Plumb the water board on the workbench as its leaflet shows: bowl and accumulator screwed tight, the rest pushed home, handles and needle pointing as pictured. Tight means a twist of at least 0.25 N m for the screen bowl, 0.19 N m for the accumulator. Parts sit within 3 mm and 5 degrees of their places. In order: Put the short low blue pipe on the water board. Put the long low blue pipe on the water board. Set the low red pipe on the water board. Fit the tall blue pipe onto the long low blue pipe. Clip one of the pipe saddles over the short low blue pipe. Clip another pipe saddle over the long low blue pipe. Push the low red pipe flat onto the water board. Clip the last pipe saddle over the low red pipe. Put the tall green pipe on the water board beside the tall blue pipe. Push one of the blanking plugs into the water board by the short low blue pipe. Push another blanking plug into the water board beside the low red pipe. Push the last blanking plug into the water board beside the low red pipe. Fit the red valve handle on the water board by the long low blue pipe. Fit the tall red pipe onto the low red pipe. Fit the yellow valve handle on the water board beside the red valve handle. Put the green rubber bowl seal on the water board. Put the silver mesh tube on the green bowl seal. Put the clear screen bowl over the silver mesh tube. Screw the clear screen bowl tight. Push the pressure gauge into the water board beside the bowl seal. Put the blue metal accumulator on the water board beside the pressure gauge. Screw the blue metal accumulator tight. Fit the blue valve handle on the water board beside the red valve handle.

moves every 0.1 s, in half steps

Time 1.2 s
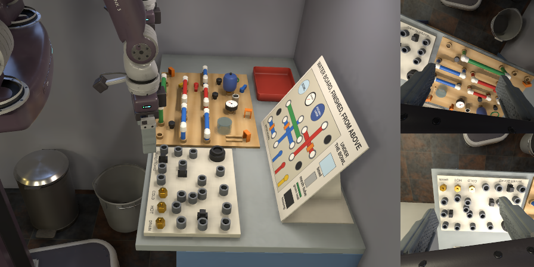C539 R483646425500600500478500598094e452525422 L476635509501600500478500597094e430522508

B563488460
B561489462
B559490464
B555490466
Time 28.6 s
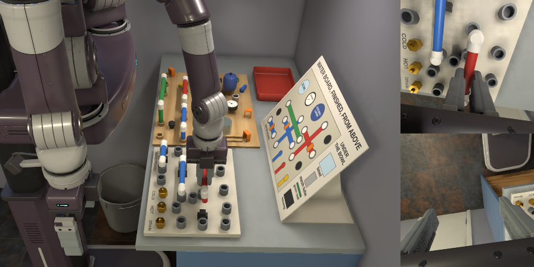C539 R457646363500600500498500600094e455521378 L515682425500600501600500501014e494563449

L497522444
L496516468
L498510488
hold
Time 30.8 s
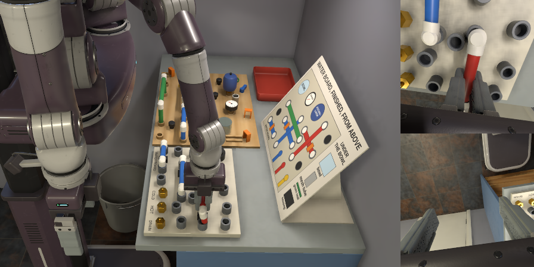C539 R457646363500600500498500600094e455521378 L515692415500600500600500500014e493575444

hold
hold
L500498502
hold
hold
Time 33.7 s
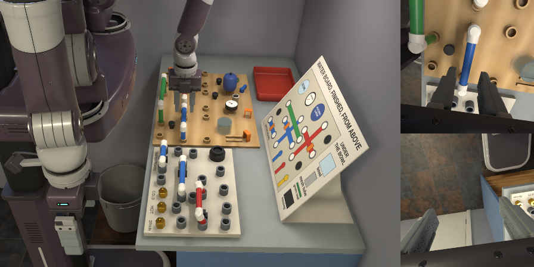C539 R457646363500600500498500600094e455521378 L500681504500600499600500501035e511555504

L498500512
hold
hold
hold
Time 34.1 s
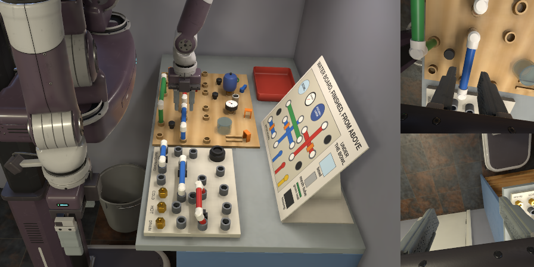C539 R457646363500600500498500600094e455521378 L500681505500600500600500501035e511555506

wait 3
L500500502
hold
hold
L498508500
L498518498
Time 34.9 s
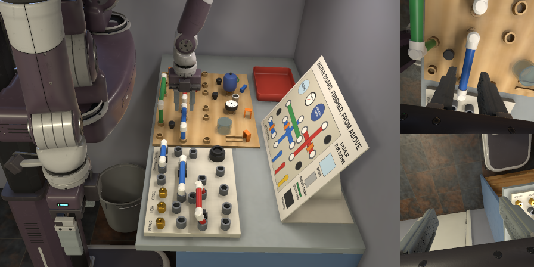C539 R457646363500600500498500600094e455521378 L500681505500600500600500501035e512556506

L498526500
L498530500500502500500
L498526500
L498520502
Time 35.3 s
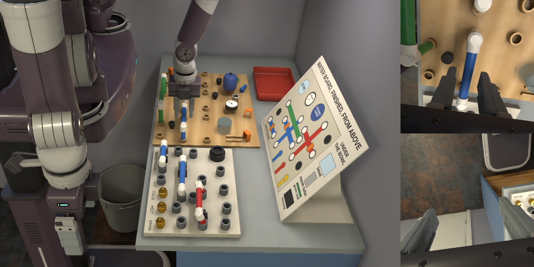C539 R457646363500600500498500600094e455521378 L500687505500600500600500501035e514562505

L498514502
L500510502
L500506500
hold
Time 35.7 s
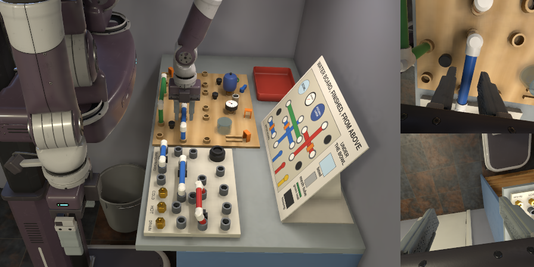C539 R457646363500600500498500600094e455521378 L500690505500600500600500501035e515565505

hold
hold
L498500502500500500465
hold
hold
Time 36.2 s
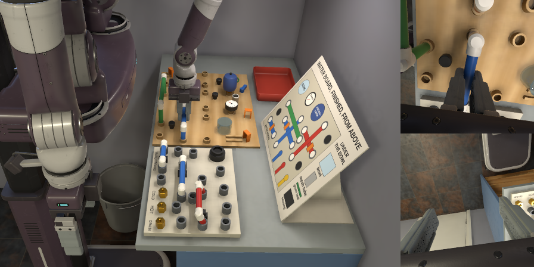C539 R457646363500600500498500600094e455521378 L500690505500600500600500501014e515565505

hold
L498486500
L498462500
L500440488500510500500
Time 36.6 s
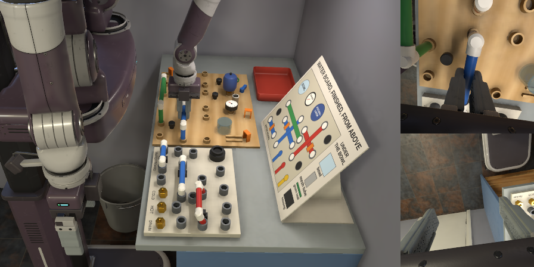C539 R457646363500600500498500600094e455521378 L500688505500600500600500501014e514561505

L498426464500526500500
L499428434498548500500
L499444406498570500500
L499464388498582502500
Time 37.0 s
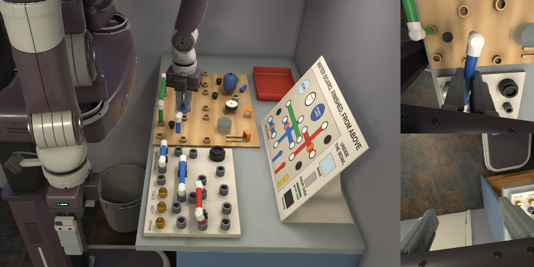C539 R457646363500600500498500600094e455521378 L500673492501600501595500468014e506546490

L499484382498588502500
L501496382498588502500
L501500382498588500500
L499508386498588500500
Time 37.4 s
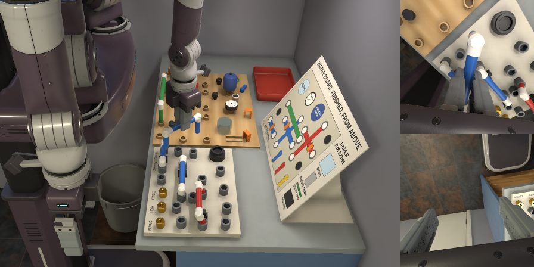C539 R457646363500600500498500600094e455521378 L500671466500600501557501418014e496544469

L501518392498584500500
L501532408498570498500e481538438
Re500500496 L499544432498552500500e489548452
L498540458498534500500
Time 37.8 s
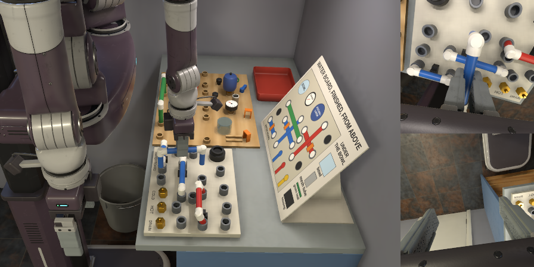C539 R457646362500600500498500600094e455521378 L500677446500600501510501401014e491552456

L498526476498518500500
L498514490498508500500
hold
hold
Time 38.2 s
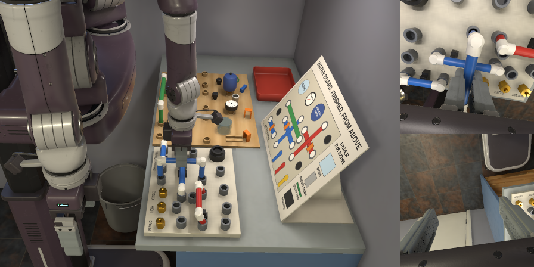C539 R457646363500600500498500600094e455521378 L500681443500600500501500400014e491555454

hold
hold
L502502500
L504506502500502500500
L502510502
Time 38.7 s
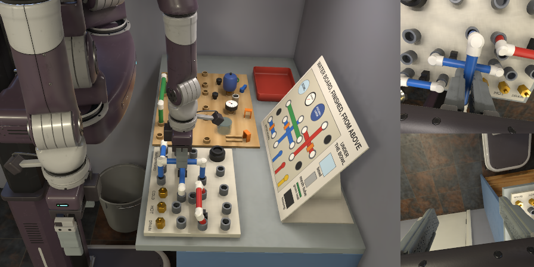C539 R457646363500600500498500600094e455521378 L501681443500600500501500400014e491556453

L500510502
L500510502
L500510502
L498512502
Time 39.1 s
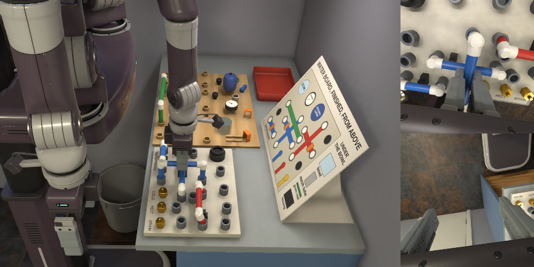C539 R457646363500600500498500600094e455521378 L501684443500600501500501400014e492559453

L500510502
L500510502
L500510502
L498510502
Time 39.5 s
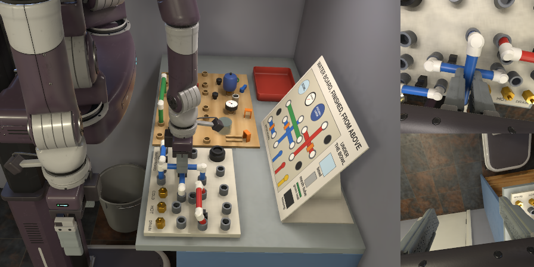C539 R457646363500600500498500600094e455521378 L501687443500600501501501400014e493561452

L498506502
L500504502
hold
hold
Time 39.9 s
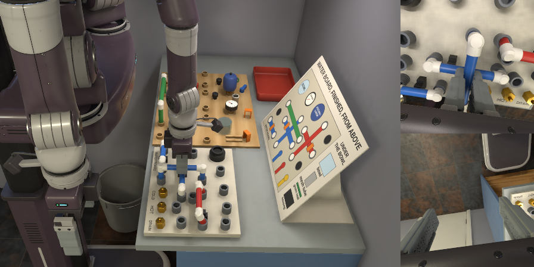C539 R457646363500600500498500600094e455521378 L501687443500600500501500400014e493562452

L500500502500500500500
hold
hold
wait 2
L500498502
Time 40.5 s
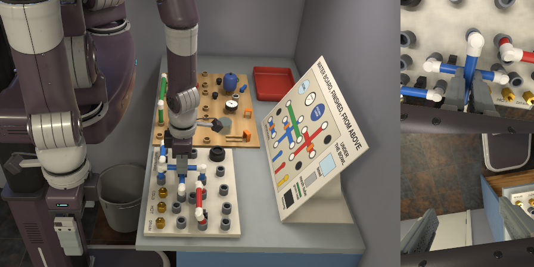C539 R457646363500600500498500600094e455521378 L501687443500600500501500400014e493561452

hold
hold
hold
L500500502500500500531
hold
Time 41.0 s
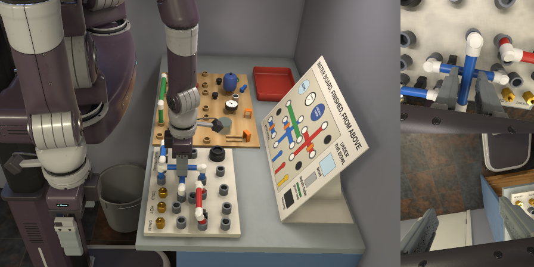C539 R457646363500600500498500600094e455521378 L501687443500600500501500400043e493561452

hold
hold
L498492502
L498472502
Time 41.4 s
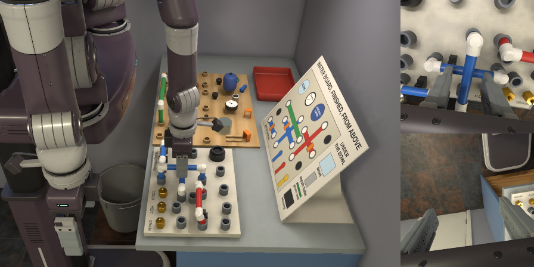C539 R457646363500600500498500600094e455521378 L501686443500600501501501400045e492561452

L504454508498498500500
L520450530498486500500
L537460558500472500500
L555482587500458500500
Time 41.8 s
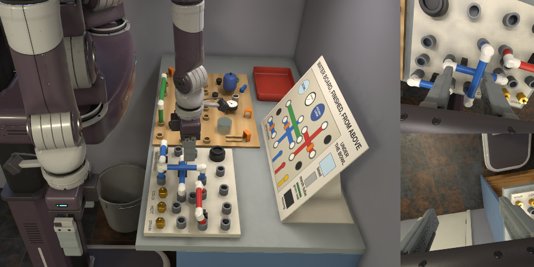C539 R457646363500600500498500600094e455521378 L505677449500600500511500401045e494552459

L567504603500450500500
L573514609502448502500
L573518611502446500500
L571518611500446500500
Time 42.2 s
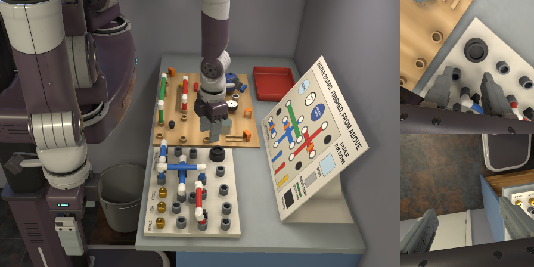C539 R457646363500600500498500600094e455521378 L521680474500600500551500414045e507554477

L571516611500446498500
L571516611502446498500
L571518613502446498500
L571518613502448500500
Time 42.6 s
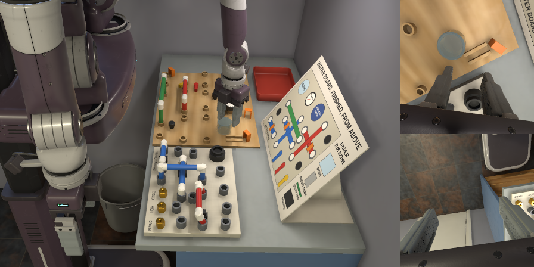C539 R457646363500600500498500600094e455521377 L536684497500600499580500440045e516559497

L571518611502448500500
L569520609504448498500
L561518601504452498500
L549516583502460498500
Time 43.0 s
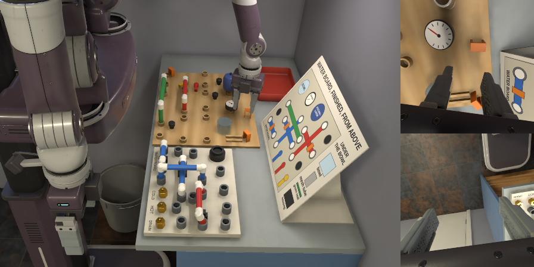C539 R457646363500600500498500600094e455521378 L550688518499600499596500471045e519567513

L537512560502472498500
L524508538502482498500
L510504520502490498500
L502500508
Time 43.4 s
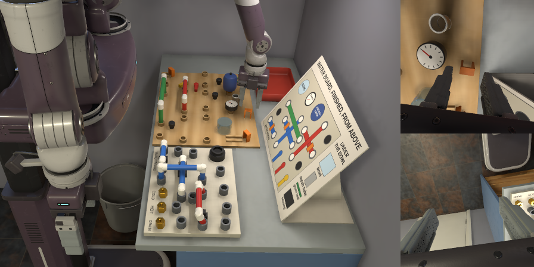C539 R457646363500600500498500600094e455521378 L554689525500600500598500483045e520572519

hold
hold
hold
L498506498
L498516498
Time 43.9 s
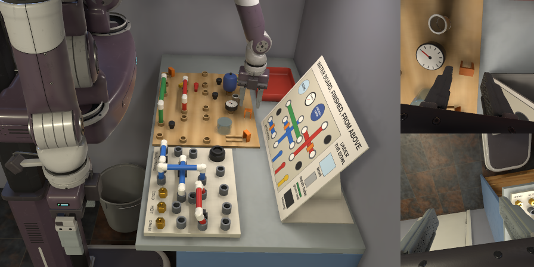C539 R457646363500600500498500600094e455521378 L554690525500600500599500483045e520572519

L498526498
L496530500
L498526500
L498518500
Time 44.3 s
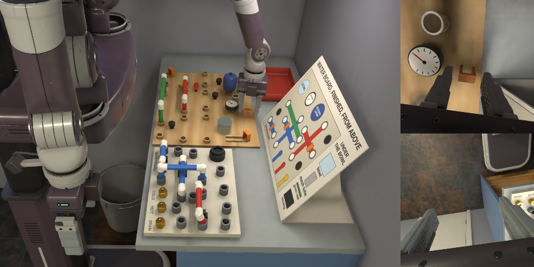C539 R457646363500600500498500600094e455521378 L554696525500600500599500483045e521578519

L498510500
hold
L498500500
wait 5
L496498500
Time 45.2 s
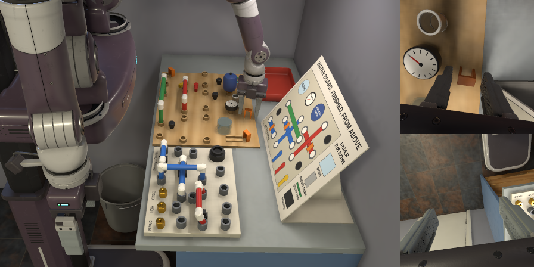C539 R457646363500600500498500600094e455521378 L554698525500600500599500483045e521579519

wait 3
L498498502500500500460
L498498502500500500460
L498498500500500500460
L498498500
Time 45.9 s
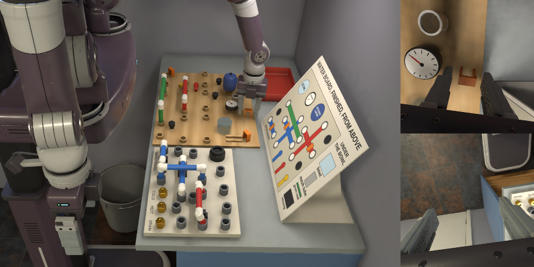C539 R457646363500600500498500600094e455521378 L554697525500600500599500483045e521579519

hold
L498498500500500500490
L498484500500500500490
L498458502500500500490
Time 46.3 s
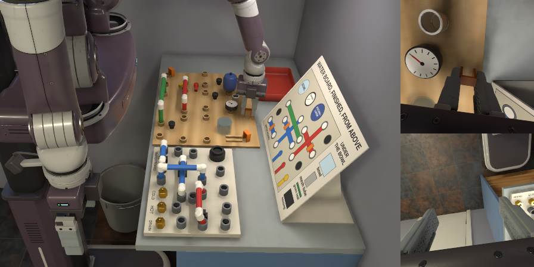C539 R457646363500600500498500600094e455521378 L554697525500600500599500483024e521578519

L486438490500498500500
L462430470500496500500
L435440445500496502500
L411460423500494502500
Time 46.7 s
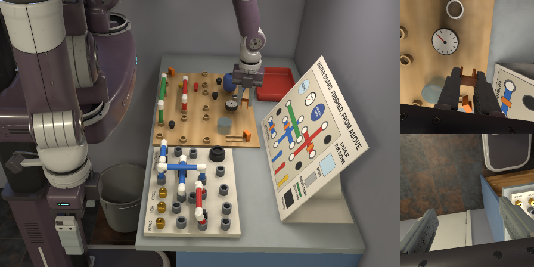C539 R457646363500600500498500600094e455521378 L549685521501600501599499485024e518563514

L397478411498492502500
L391488407498492502500
L389494407498492502500
Re500500502 L389496407498492502500e487482412
